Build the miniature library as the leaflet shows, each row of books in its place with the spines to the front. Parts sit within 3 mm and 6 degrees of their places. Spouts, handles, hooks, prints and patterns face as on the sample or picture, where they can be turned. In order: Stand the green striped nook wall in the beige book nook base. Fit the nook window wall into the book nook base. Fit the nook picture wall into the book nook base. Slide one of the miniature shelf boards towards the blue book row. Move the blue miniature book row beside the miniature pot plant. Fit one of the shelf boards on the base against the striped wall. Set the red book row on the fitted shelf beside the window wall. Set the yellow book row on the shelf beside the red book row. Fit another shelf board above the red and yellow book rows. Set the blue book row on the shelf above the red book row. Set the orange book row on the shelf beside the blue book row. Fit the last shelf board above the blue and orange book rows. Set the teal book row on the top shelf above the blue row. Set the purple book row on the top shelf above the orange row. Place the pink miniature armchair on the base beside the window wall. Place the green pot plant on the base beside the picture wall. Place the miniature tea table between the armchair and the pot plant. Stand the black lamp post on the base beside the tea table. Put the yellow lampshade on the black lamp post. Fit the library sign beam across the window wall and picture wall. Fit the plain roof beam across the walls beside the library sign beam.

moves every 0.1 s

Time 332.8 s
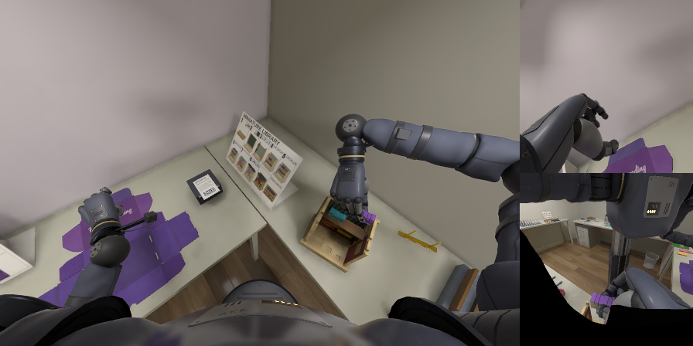C552 R566603296544581460441493420007t515530625i515560626m507545565r490542557l478541552e614553293 L380623317455571554545570445028t514482624i515424626m506456574r490460566l479461560e409614194 E500552

B501501421
R500500500 B501501424
B502501428
L500500499 B502502432
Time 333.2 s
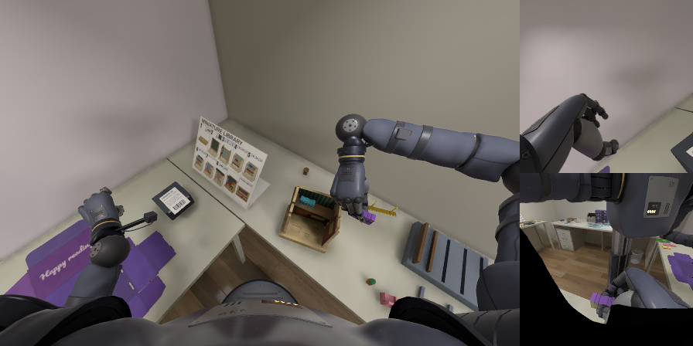C552 R566603296544581460441493420007t515530625i515560626m507545565r490542557l478541552e615553292 L380623317455571554545571445028t514482624i515424626m506456574r490460566l479461560e409614195 E500552

B501502436
B501502442
B501502449
L499500499 B501502454
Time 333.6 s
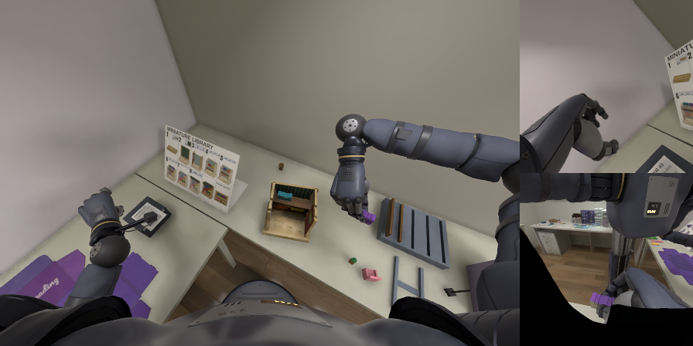C552 R566603296544581460441493420007t515530625i515560626m507545565r490542557l478541552e615553292 L380623317455571554545571445028t514482624i515424626m506456574r490460566l479461560e409614195 E500552

B501502460
R499500500 B501502468
B502502474
L499500499 B502502481
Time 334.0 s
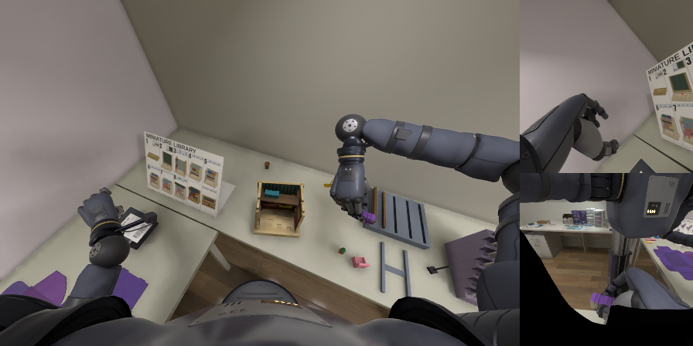C552 R566603296544581460441493420007t515530625i515560626m507545565r490542557l478541552e616553290 L380623317455571554545571445028t514482624i515424626m506456574r490460566l479461560e409614196 E500552

R499500501 B502502487
hold
hold
R499499500
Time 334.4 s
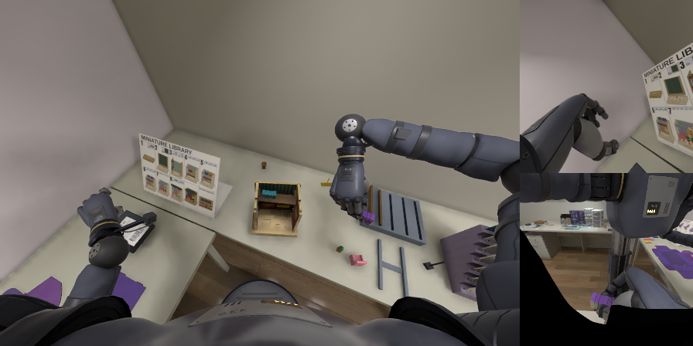C552 R566603296544581460441493420007t515530625i515560626m507545565r490542557l478541552e617554290 L380623317455571554545571445028t514482624i515424626m506456574r490460566l479461560e409614197 E500552

hold
hold
hold
R502509502 B500500500
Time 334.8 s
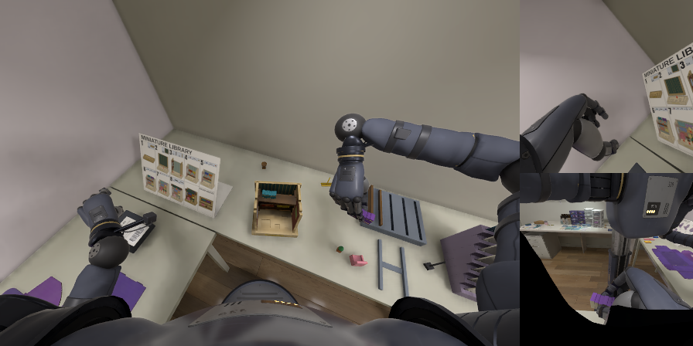C552 R566603296544581460441493420007t515530625i515560626m507545565r490542557l478541552e616553290 L380623317455571554545571445028t514482624i515424626m506456574r490460566l479461560e409614197 E500552

R503519505
R505531507
R507541510
R509547512e492518505
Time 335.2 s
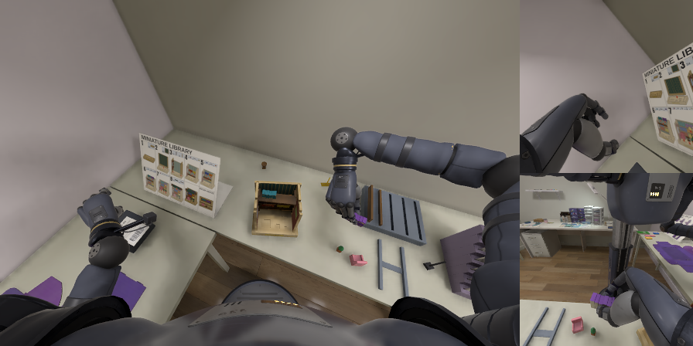C552 R568618300544580460441492420007t515530625i515560626m507545565r490542557l478541552e615559291 L380623317455571554545571445028t514482624i515424626m506456574r490460566l479461560e409614197 E500552

R509549512500500500500e490518506
R509549512e488521506
R509549512e486521507
R509549512t501510498i502492498e484520508
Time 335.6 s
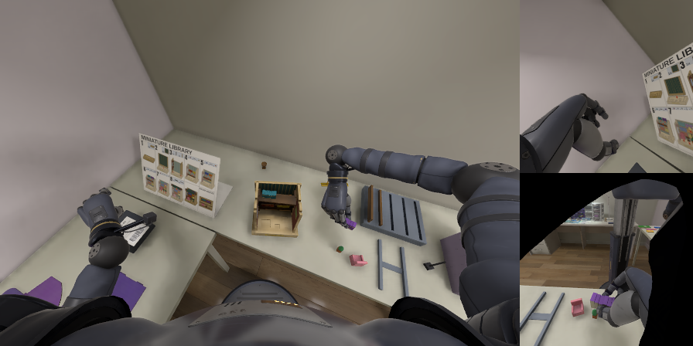C552 R572639305544580459441492420007t515530625i516560626m507545565r490542557l478541552e609568294 L380623317455571554545571445028t514482624i515424626m506456574r490460566l479461560e409614197 E500552

R508549512
R508549512
R508547511500500500500
R507540510t501510497i501490497
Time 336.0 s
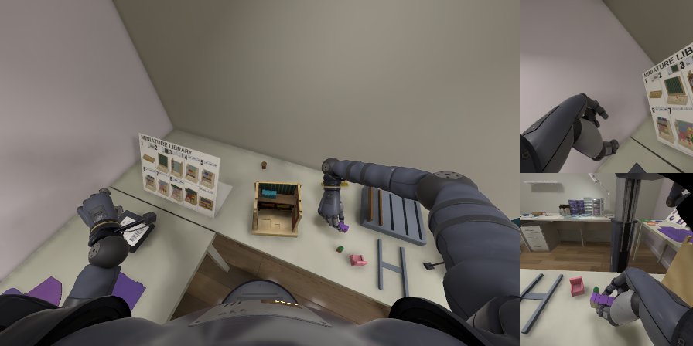C552 R576660310544580459440491420006t515531625i516561626m507545565r490542557l478541552e600579297 L380623317455571554545570445028t514482624i515424626m506456574r490460566l479461560e409614196 E500552

R505531508
R504519505
R502510502
R501504501
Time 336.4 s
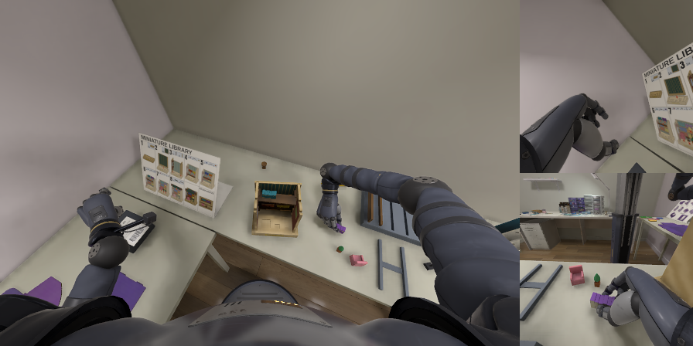C552 R577667312544580459441492420006t515531625i516561626m507545565r490542557l478541552e594585298 L380623317455571554545571445028t514482624i515424626m506456574r490460566l479461560e409614197 E500552

hold
hold
R500506500500501501500
R500513501500503501500
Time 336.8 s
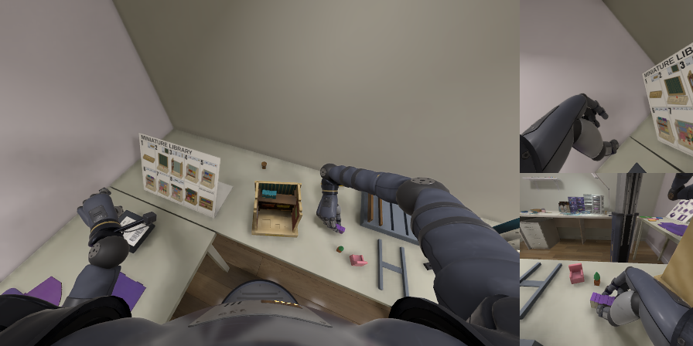C552 R577669312543580459440491421006t515531625i516561626m507545565r490542557l478541552e593586298 L380623317455571554545571445028t514482624i515424626m506456574r490460566l479461560e409614197 E500552

R500514501
R500510501
R499506500
hold
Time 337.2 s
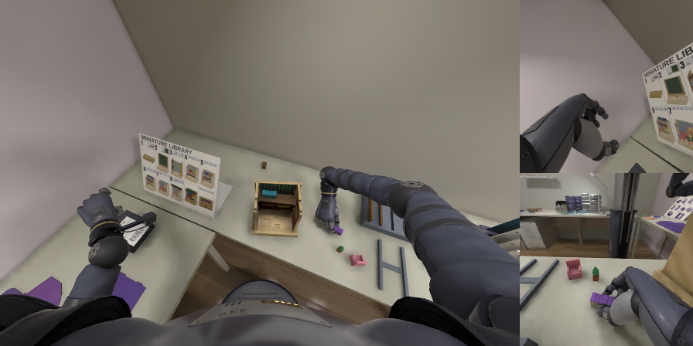C552 R577673312542580458439491422006t516531625i516561626m507545565r490542557l478541552e590589298 L380623317455571554545571445028t514482624i515424626m506456574r490460566l479461560e409614197 E500552

R500500500
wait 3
Rt500505499i500495499
Rt499500500i500499500
Rt500498500i500501500
Rt500497500i500503500
Rt500497500i500504500
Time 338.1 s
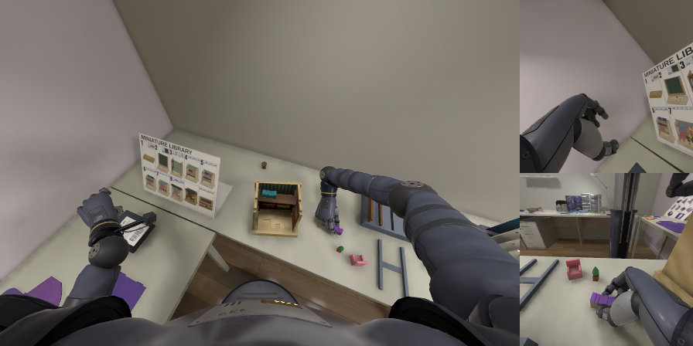C552 R577673312542580458439491421009t515530625i516562627m507545565r490542557l478541552e590589298 L380623317455571554545571445028t514482624i515424626m506456574r490460566l479461560e409614197 E500552

Rt500493499i499508499m500500502r500500502l500500502
Rt500496500m500501504
Rt500498500i499504499m500501504r500498506l500498505
Ri500501500m499499507l500499503
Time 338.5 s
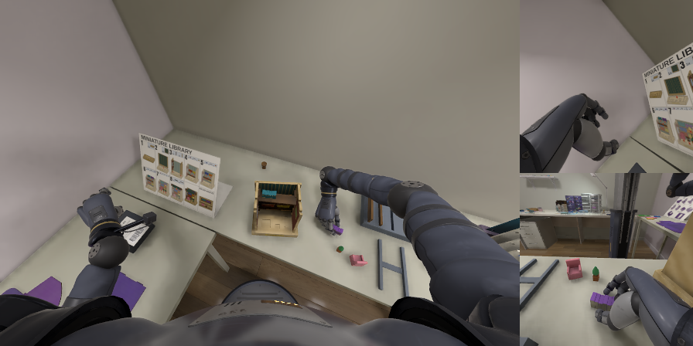C552 R577673312542580458439491421018t515524625i515570626m507545568r490541560l478540555e590589298 L380623317455571554545571445028t514482624i515424626m506456574r490460566l479461560e409614197 E500552

Ri500499500m499498505r500499504l500500503
R500495500m500499504r500500502l501500502e503493502
R500486500m500500502r500500502
R501480500r500500502
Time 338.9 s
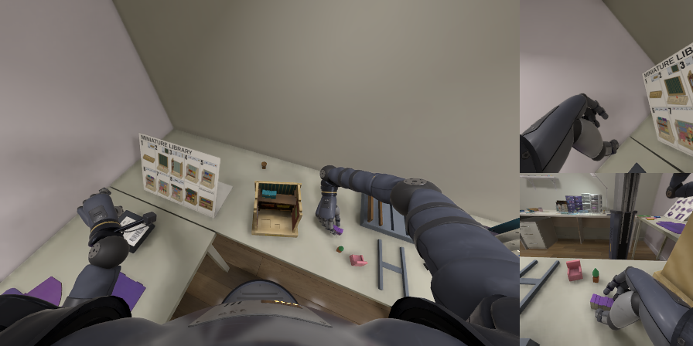C552 R577671312542581458439491421017t515524625i515569626m506543574r490540565l479539558e592586298 L380623317455571554545571445028t514482624i515424626m506456574r490460566l479461560e409614196 E500552

R500477499l500500501
R500480499500501500500l500500501
R500486500
R500492500
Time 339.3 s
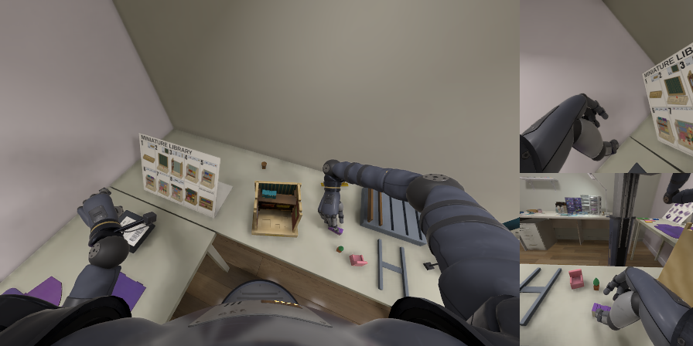C552 R577663312542581458438492422017t515524625i515569626m506543574r490540566l478539559e597582298 L380623317455571554545571445028t514482624i515424626m506456574r490460566l479461560e409614197 E500552

hold
hold
hold
R502497503500503501500t500498500i500502500
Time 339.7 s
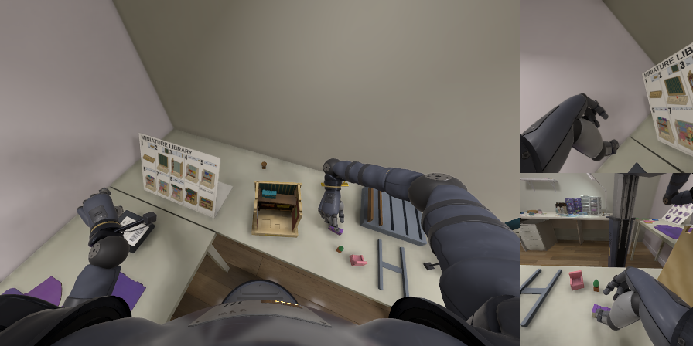C552 R577662312542581458438492422017t515524625i515569626m506543574r490540566l478539559e598581297 L380623317455571554545571445028t514482624i515424626m506456574r490460566l479461560e409614197 E500552

R503493507501507501500
R504489510501512502500
R505486512502516503500
R506485513502519503500
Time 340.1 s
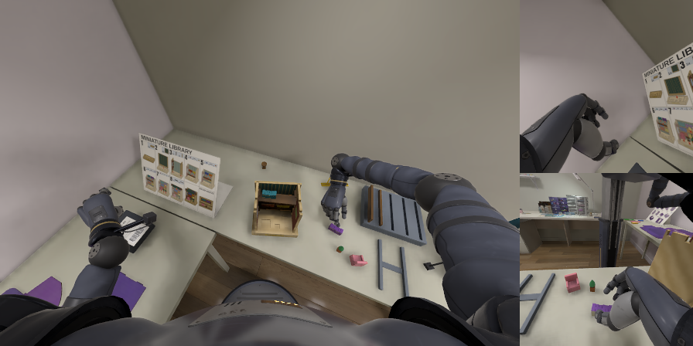C552 R578657316532582453426491433020t515523625i515571626m506544574r490540566l478539559e601579296 L380623317455571554545570445028t514482624i515424626m506456574r490460566l479461560e409614196 E500552

R505486512502519503500
R504486511502519503500e514491493
R504486511503519503500
R503486511503519503500
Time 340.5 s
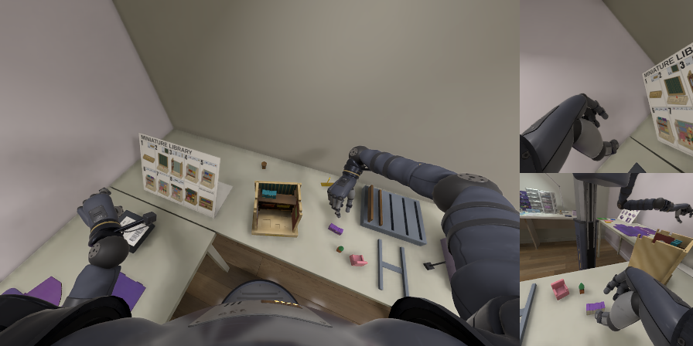C552 R579652320517585450412489453020t515522625i515571626m506544574r490540566l478539559e607576293 L380623317455571554545571445028t514482624i515424626m506456574r490460566l479461560e409614197 E500552

R502486510503519502500
R502486510503519502500
R501486510504519502500
R500487510504519502500
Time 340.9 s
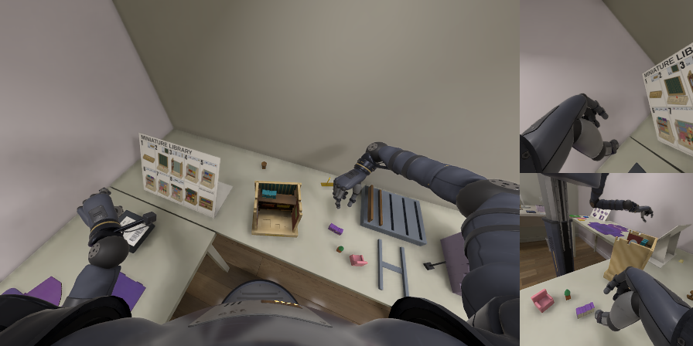C552 R580645325498588452402488483020t515522625i515571626m506544574r490540566l478539559e614573287 L380623317455571554545571445028t514482624i515424626m506456574r490460566l479461560e409614197 E500552

R499486509503519501500
R498486508503518501500e517488482
R497486508504519501500
R495487508504519501500
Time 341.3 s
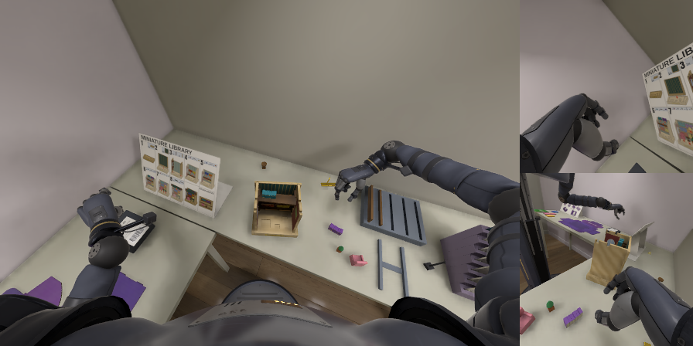C552 R578639329484590460401487510020t515522625i515571626m506544574r490540566l478539559e622569279 L380623317455571554545571445028t514482624i515424626m506456574r490460566l479461560e409614196 E500552

R493487507504519501500
R491487505504519500500
R490488504504519500500
R488490503504519500500
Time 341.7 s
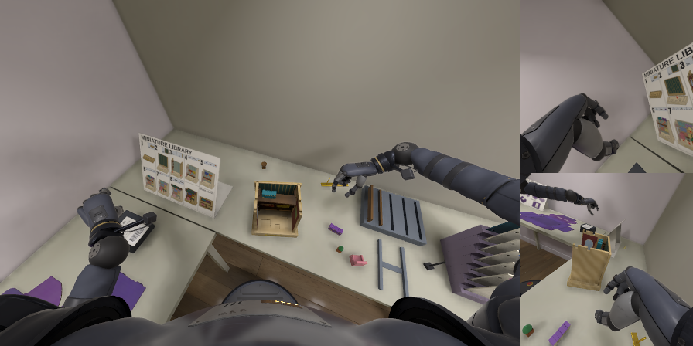C552 R574634333474592471408485536020t515522625i515571626m506544574r490540566l478539559e628566270 L380623317455571554545571445028t514482624i515424626m506456574r490460566l479461560e409614197 E500552

R486491502504519499500
R485492500504519499500
R486494499504517499500
R491497499502511500500
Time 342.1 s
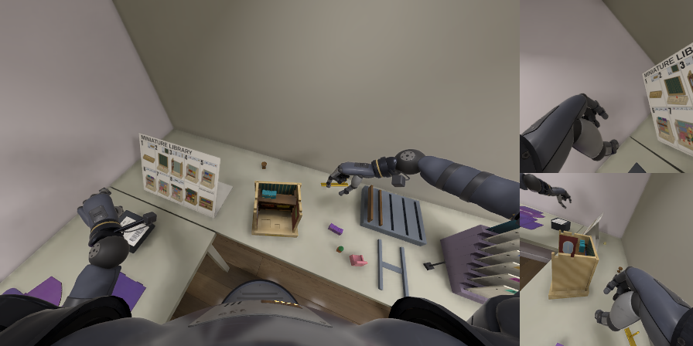C552 R568631333469594484421484559020t515522625i515571626m506544574r490540566l478539559e632562262 L380623317455571554545571445028t514482624i515424626m506456574r490460566l479461560e409614197 E500552

R497498500501504500500
hold
hold
R493501498501508499500
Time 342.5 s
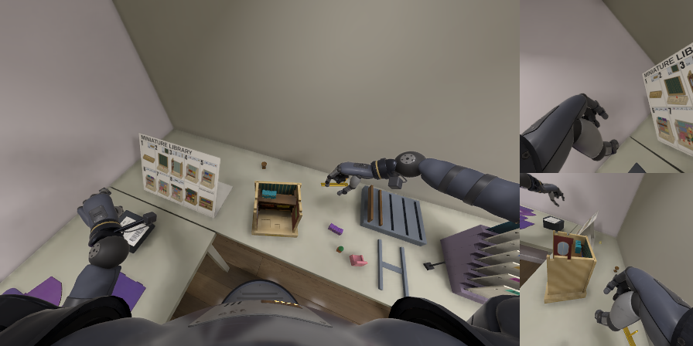C552 R567630333469594486423484562020t515522625i515571626m506544574r490540566l478539559e633562260 L380623317455571554545571445028t514482624i515424626m506456574r490460566l479461560e409614196 E500552

R487502494502516498500e505491489
R488504491503519498500e506488487
R492507490504519498500
R496508491503515498500
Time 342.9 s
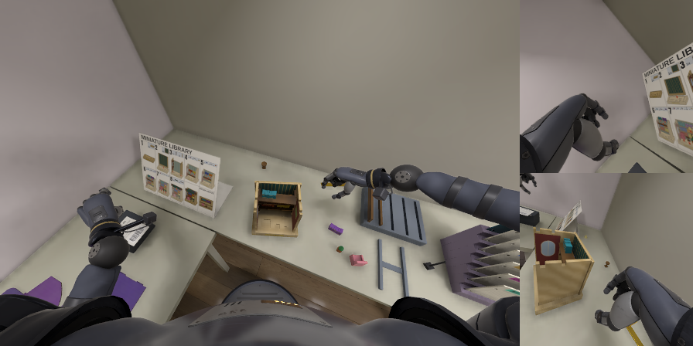C552 R563632331470595498441483579020t515522625i515571626m506544574r490540566l478539559e635558256 L380623317455571554545571445028t514482624i515424626m506456574r490460566l479461560e409614197 E500552

R499507492502512499500
R501508493501511499500
R501508493501510498500
R502508494501511498500e502511487
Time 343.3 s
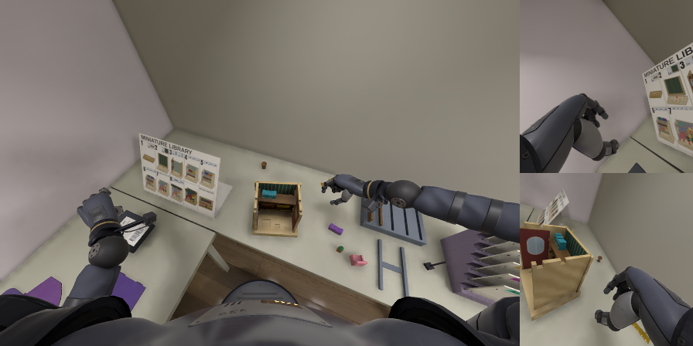C552 R563636328472596505454482587020t515522625i515571626m506544574r490540566l478539559e636558252 L380623317455571554545571445028t514482624i515424626m506456574r490460566l479461560e409614197 E500552

R503509494502512498500e501513487
R504510493502514498500e500513488
R505511493502516497500e501513488
R506513491502518496500
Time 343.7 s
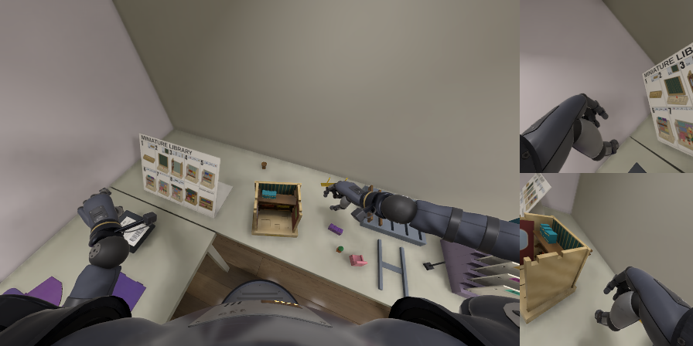C552 R564640325477597512472481594020t515522625i515571626m506544574r490540566l478539559e636564247 L380624317455571554545570445028t514482624i515424626m506456574r490460566l479461560e409614197 E500552

R506513491502519496500
R506512491502520497500
R506512491501520497500
R506513491501519496500
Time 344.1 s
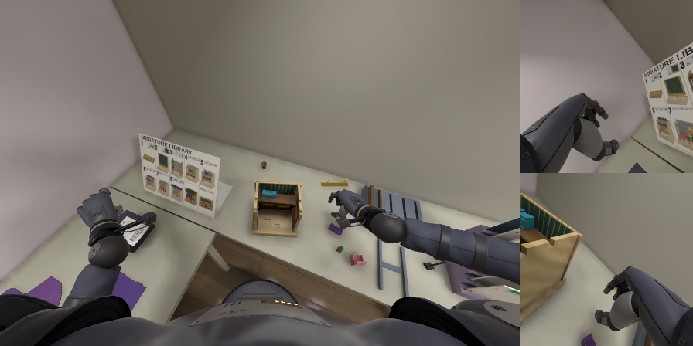C552 R568645321487597520499480598020t515522625i515571626m506544574r490540566l478539559e635570246 L380623317455571554545571445028t514482624i515424626m506456574r490460566l479461560e409614197 E500552

R506513491501519496500
R507514491500519496500
R507514492499519496500
R507514492499519496500
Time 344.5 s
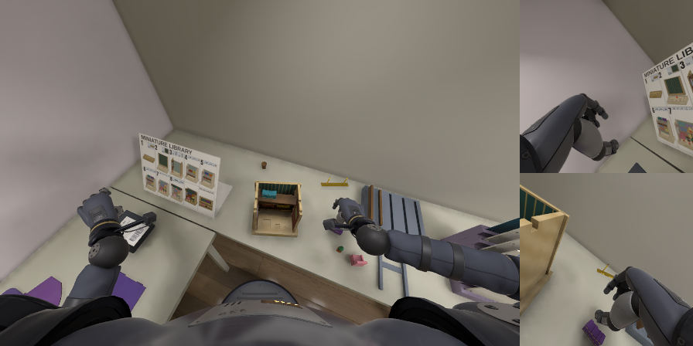C552 R571651318498597522525479594020t515522625i515571626m506544574r490540566l478539559e632579247 L380623317455571554545571445028t514482624i515424626m506456574r490460566l479461560e409614197 E500552

R509516491499519495500
R511517489499518496500e489520504
R511517489499515497500
R510515491499512497500
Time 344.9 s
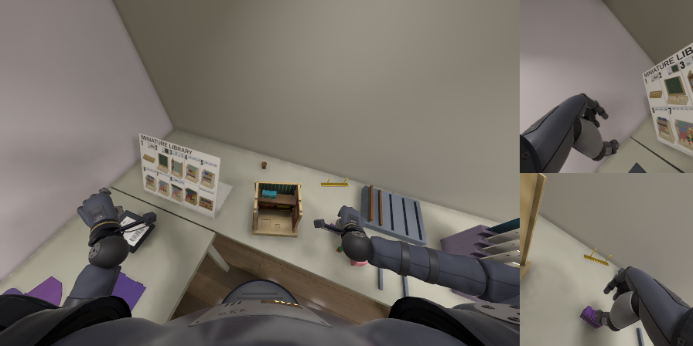C552 R576658313509597520548478585020t515522625i515571626m506544574r490540566l478539559e627588248 L380623317455571554545571445028t514482624i515424626m506456574r490460566l479461560e409614197 E500552

R506511493499508498500
R504506496
R501502499500501500500
R500501500
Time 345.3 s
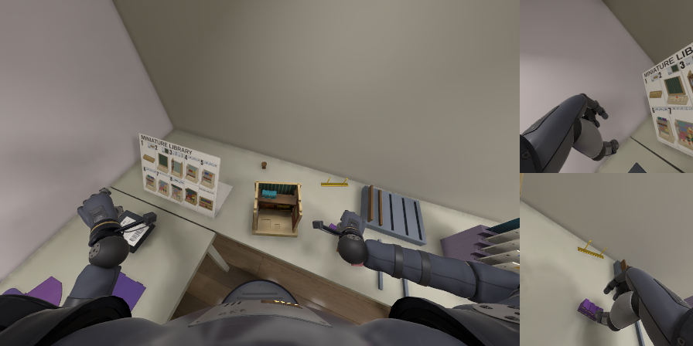C552 R578661311512597519554478581020t515522625i515571626m506544574r490540566l478539559e626590248 L380623317455571554545571445028t514482624i515424626m506456574r490460566l479461560e409614197 E500552

hold
hold
R500507500
R499514500500501499500
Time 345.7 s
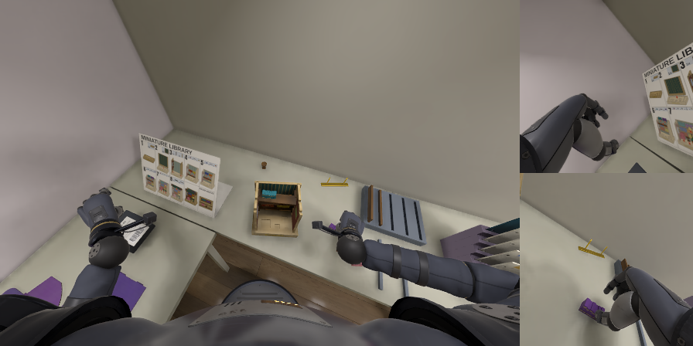C552 R578664311512597519554478581020t515522625i515571626m506544574r490540566l478539559e626591248 L380623317455571554545571445028t514482624i515424626m506456574r490460566l479461560e409614197 E500552

R499519500
R500520501
R500519500
R500515500
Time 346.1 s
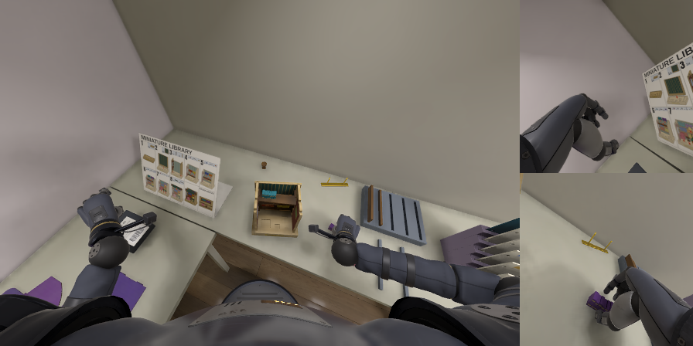C552 R577672311513597519554477581020t515522625i515571626m506544574r490540566l478539559e623596248 L380623317455571554545571445028t514482624i515424626m506456574r490460566l479461560e409614197 E500552

R500508500
hold
hold
Rt500506500i500495500
Rt500507500i500494500
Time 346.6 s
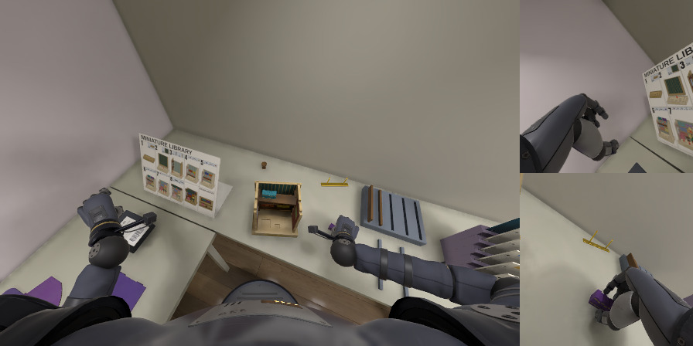C552 R577673311513597519554477581016t515525625i515569626m506544574r490540566l478539559e622596248 L380623317455571554545571445028t514482624i515424626m506456574r490460566l479461560e409614197 E500552

Ri500494500
Rt500506500i500494500
Rt500505500i500494500
Rt500505500i500494500
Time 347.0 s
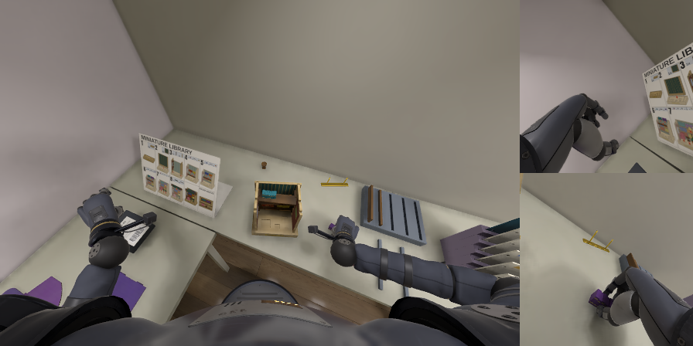C552 R577673311513597519554477581007t515531625i515563626m506544574r490540566l478539559e622596248 L380623317455571554545571445028t514482624i515424626m506456574r490460566l479461560e409614197 E500552

Rt500503499i500496499
Rt500507497i501492497m500500498r500500498l500500499
Rt500508497i501492497m500500497r500500497l501500497
Rt501510498i502491498m500500497
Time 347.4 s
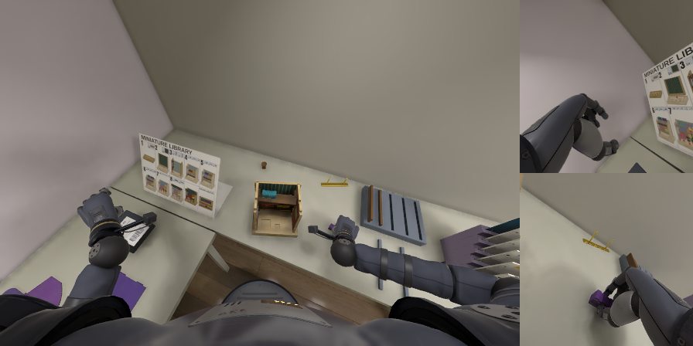C552 R578673311513597519554477581006t515531624i515561625m506544572r490540564l479539557e622596248 L380623317455571554545571445028t514482624i515424626m506456574r490460566l479461560e409614197 E500552

Rt501510498i501492498m500500497r500500497l501501497
Rt501509498m500500497r500500497
Rm500500497l500500498
R500499500m500500497r500500497l500500498
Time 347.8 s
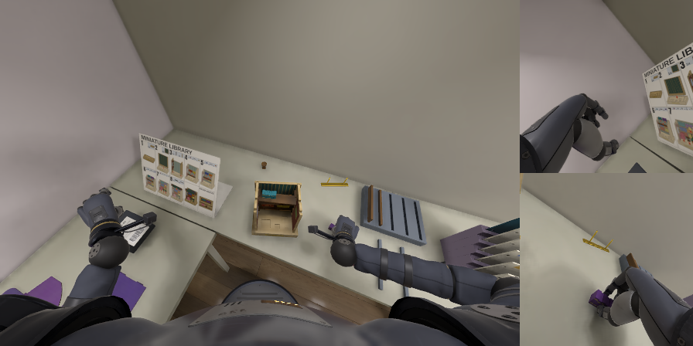C552 R577673311513597519554477581006t515532625i515561626m506544569r490540561l479540555e622596248 L380623317455571554545571445028t514482624i515424626m506456574r490460566l479461560e409614197 E500552

R499490500
R499479501500499500500m500500497r500501498l500501498e507489504
R495466504500497500500
R490456507500495500500
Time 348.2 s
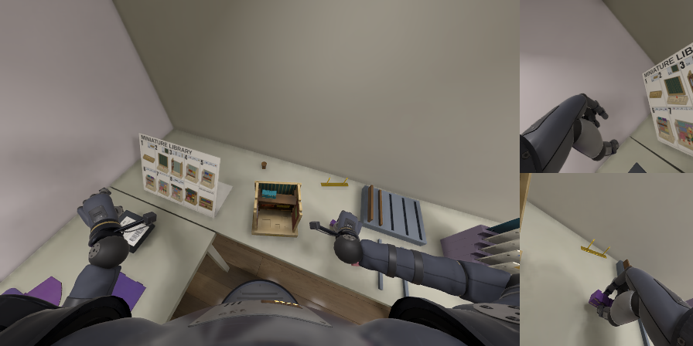C552 R576662313512597519552477582006t515532625i515561626m506544566r490541558l478541552e624592249 L380623317455571554545571445028t514482624i515424626m506456574r490460566l479461560e409614197 E500552

R486451509501494499500m500500499r500501499
R484451509501493499500
R480451511501492500500e502490513
R477453512501493500500e498495518
